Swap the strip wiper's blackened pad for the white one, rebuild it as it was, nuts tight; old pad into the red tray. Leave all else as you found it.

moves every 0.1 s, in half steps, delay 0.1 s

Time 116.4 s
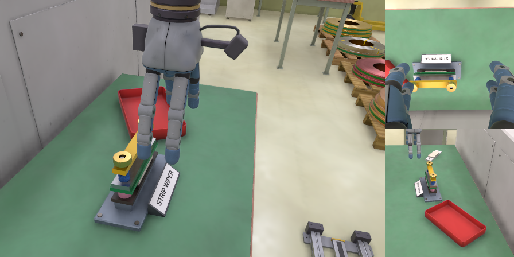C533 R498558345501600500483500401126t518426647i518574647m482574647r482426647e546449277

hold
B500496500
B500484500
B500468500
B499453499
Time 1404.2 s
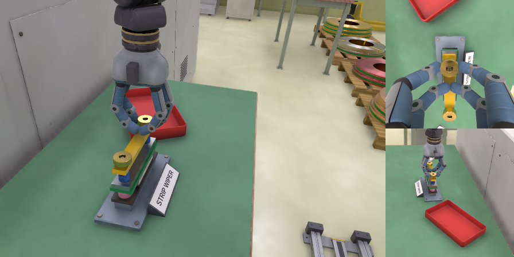C533 R484576372500600500600500504024t519480647i518520646m482508643r482493643e538455321

R517500504500380500500i500492498m500505502
R515498508500380500500
R514500513500380500500i500489497m500501500r500499500
R510500515502382500500
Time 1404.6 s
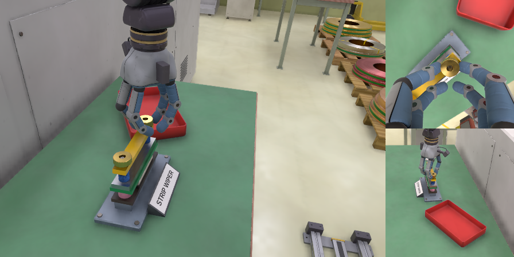C533 R487576373500600500565500576025t519480647i518522647m482512644r482488644e540455321

R508500515502382500500
R504498518500382500500
R500500518500380500500i501490497m500501500
R498500516500380500500
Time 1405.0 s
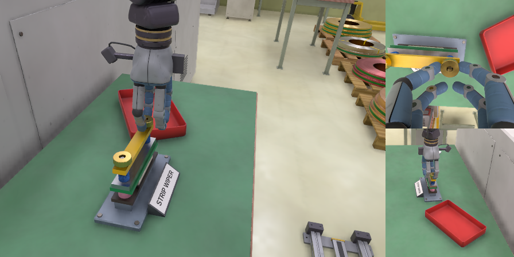C533 R487576376500600500488500599025t519480647i518521647m482512644r482489644e540455323

R494500517500382502500
R490500515500382502500
R489500513502380500500i501489496m500499499
R485500508502380500500i501489496r500501500
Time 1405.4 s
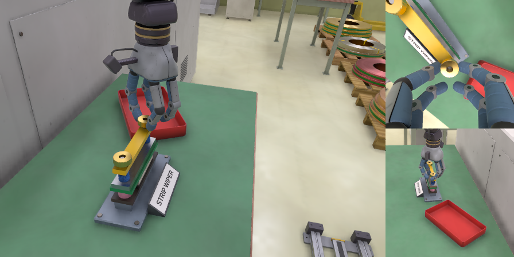C533 R486576379500600500419500558025t519480647i518521647m482513644r482489644e539457325

R483500506502380500500t499507498i501488497m500499500
R482500504500382500500t499508497i501488496m500499500r500502500
R482500500502382500500t499509497i501488496m500498500
R482498498502382502500t499508497i501490497m500499500
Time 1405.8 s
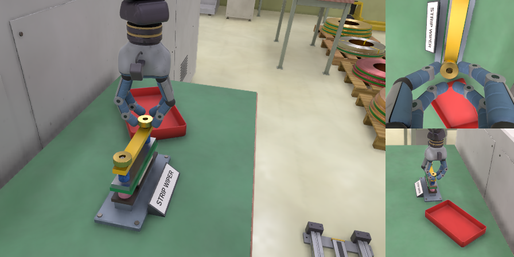C533 R482576380500600500402500480024t519480647i518520647m482511644r482490644e537458326

R483498492500380502500t500507498i501492498m500502501r500498501
R485500490500380500500i501492498
R486500487502382500500t499507498i501492498
R490500483502382500500i502492497r500498500
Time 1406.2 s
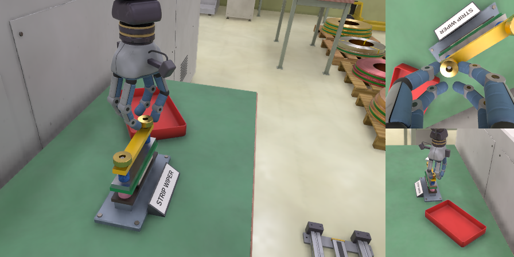C533 R480576378500600500449500414024t519479647i518520647m482513644r482489644e535458325

R492500483500382502500i502493498m500501500r500498500
R500500482500382500500t499506498i502494498m500502500
R502500482500384502500t499508498i502492498m500501500
R502500486500404500500t500509497i502490497m500498499r500502499
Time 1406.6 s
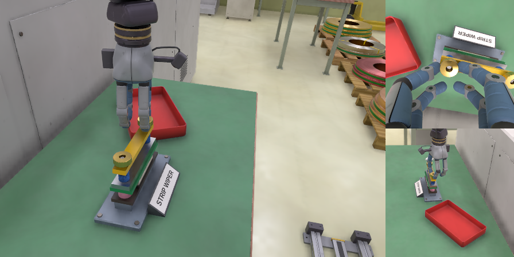C533 R479576375500600500528500404025t518479647i518520647m482514644r482487645e536457323

R505500489500428500500t500511496i502488496m500495498r500505498
R503500494500460500500i502487495
Rt500509497i502488496m500497499r500503499
Ri502489496
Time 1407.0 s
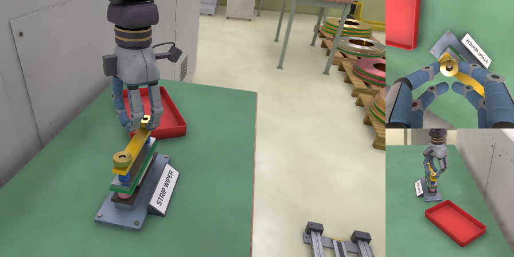C533 R480576373500600500558500419024t519480647i518520647m482510643r482491643e536457322

Ri502489497m500501501r500499501
Rt499507498i502492498
R500500500500506500500t500502499i501497499m500501500r500499500
R498500500500514500500t500499500i500500499m500500499r500500499
R496500502500528500500i500501500
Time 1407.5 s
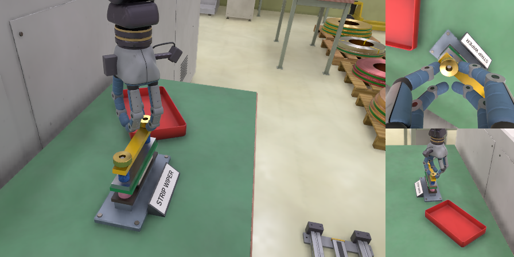C533 R480576373500600500554500416026t519478647i518520647m482510643r482490643e536457322

R497500506500544500500i500501500m500501500r500499500
R497500510500572500500t500499500i500501500m500502500r500498500
R498500514500598500500t500497500i500503500m500504501r500496501
R500500516500612500500t500494499i500506500m500510502r500489502
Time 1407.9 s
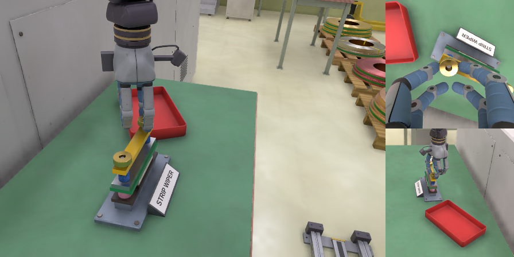C533 R479576375500600500510500401030t519476647i518522647m482512643r482489643e535458323

R502500518498614500500t500494499i500506500m500513503r500486503
R506500517498614500500t500497500m500512503r500487503
R510500515498614498500m500509502r500491502
R514500513500614498500r500495501
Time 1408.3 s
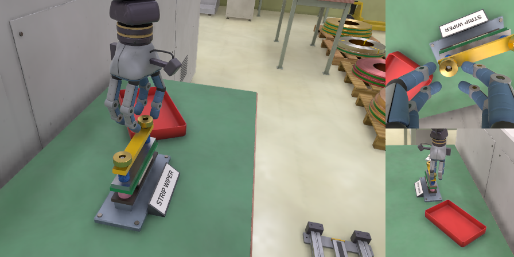C533 R480576379500600500436500423040t519471647i518528647m482525646r482475646e536458325

R513502511500614500500
R515500508500614500500m500502500
R517500504498614500500r500499500
R518500500498614500500
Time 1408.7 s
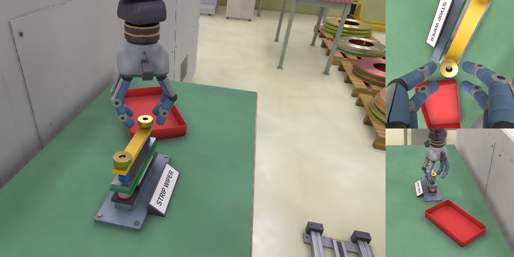C533 R483576380500600500401500483040t519472647i518528647m482527646r482473646e537458326

R518500496500614500500
R515500494500614500500
R513500490498614500500
R511500489498616500500
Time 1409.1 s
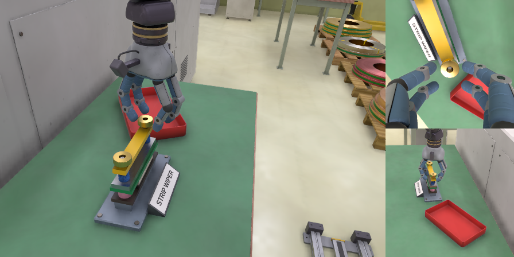C533 R486576379500600500419500559040t519472647i518528647m482528646r482472646e539457325

R511500487500608500500
R507500491500570500500
R502500496
hold
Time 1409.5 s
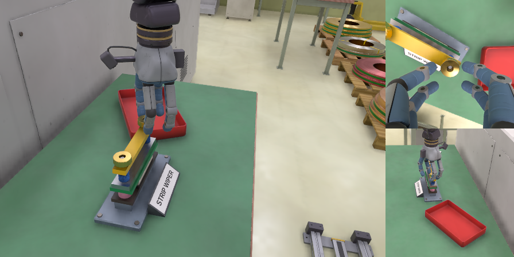C533 R488576377499600500468500595040t519472647i518528647m482528646r482472646e540455323

R500500500500500500500
hold
Rt499503499i500498500m500499500r500501500
Rt499506499i500495500m500495500r500505500
Rt500506500m500492500
Rt500505500i500495500m500496500r500505500
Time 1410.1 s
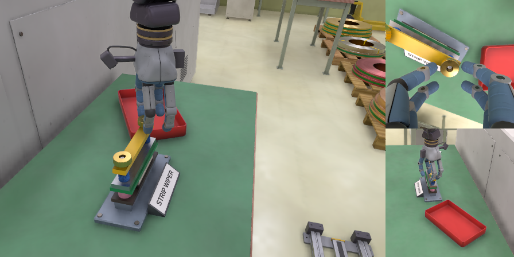C533 R488576377499600500468500595034t518475646i518525647m482526646r482474646e540455323

Rt500504500i500495500m500496500r500505500
Rt500504500i500495500m500496500r500505500
Rt500502499i500497499m500498499r500502499
Rt500506498i500491497m500493498r500507498
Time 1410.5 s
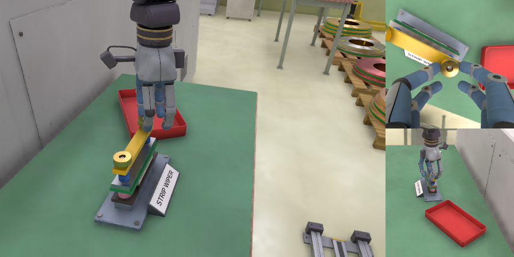C533 R488576377499600500468500595027t518479647i518522647m482520646r482480646e540455323

Rt500510496i500485494m500488495r500512495
Rt500512496i500483494m500486495r500513495
R500500500500498500500t500512496i500482494m500489496r500511496
R500500500500490500500t500512496
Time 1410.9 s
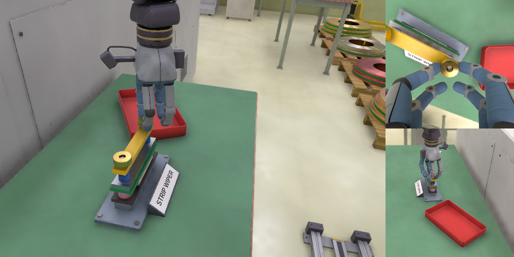C533 R488576377500600500468500595025t518480646i518521646m482508642r482491642e540456323

R498500502500478500500m500498500r500502500
R497498506500460500500
R495498509500440500500t500510496i500484494m500499500r500500501
R491500511500414500500t500512496i500483494m500498499r500502499
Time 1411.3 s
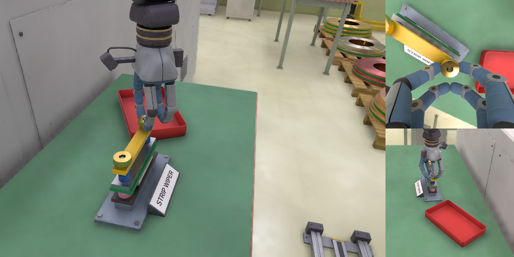C533 R487576378500600500449500586024t519480646i518520646m482507642r482493642e540456324

R487500510502394500500t500511496i500484494r500501499
R485500508502384500500i500485495m500499500
R485498508502380500500t499510497
R485500508502380500500m500501500r500500501
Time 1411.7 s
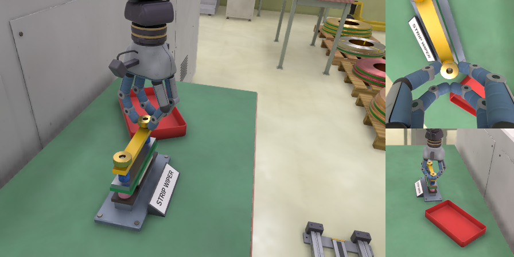C533 R484576379500600500405500531022t520481646i518519646m482507642r482493642e538457325

R482500504502382502500t498509497i501488496m500501500
R482500498500382500500r500499501
R483500492500380500500t499509497i501489497m500502501r500498501
R485500490502380500500i501490497m500502501
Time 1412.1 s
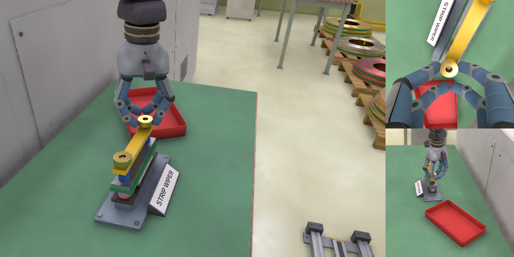C533 R481576379501600500413500451024t519480647i518519646m482508642r482492643e536458326

R486498487502382502500t499509497i501491497r500498500
R492500485500382502500t499508497i501491497m500503501r500497500
R492498485500382502500i501491497m500501500r500499500
R498500482502380500500t499510497i501489497m500499500r500501500
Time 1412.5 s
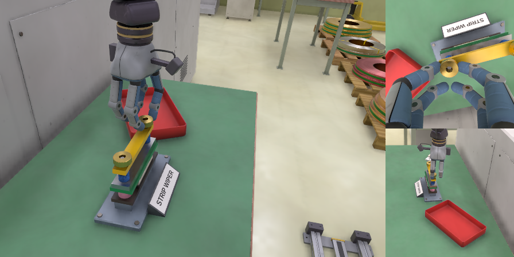C533 R479576377500600500477500403025t519480647i518520646m482510643r482490643e535458324

R500500482502384500500t499511496i502487495m500497499r500503499
R504500483500404500500i502487496
R505500487500430500500t499509497i502489496m500501500r500499500
R501500492500460500500i502488496m500501500r500499500
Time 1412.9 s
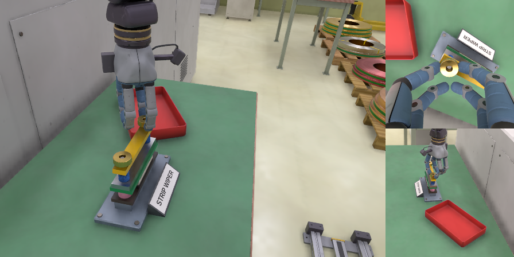C533 R480576374500600500548500412024t519480647i518520646m482508643r482492643e536457323

R500500496500484500500t499510497i502487496m500499500r500501500
Rt500512496i502486495m500496499r500503499
Rt500513495i502485494r500504498
Rt500510497i501488496m500498499r500502499
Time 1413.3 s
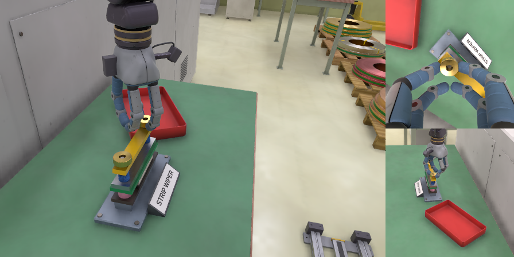C533 R480576373500600500558500419024t519480647i518520646m482507642r482492642e536457322

R500500500500506500500t500503499i500496499m500501500r500499500
R500500502500514500500t500499500i500501500m500502500r500498501
R498500504500528500500m500503501r500498501
R497500506500546500500t500499500i500501500r500498501
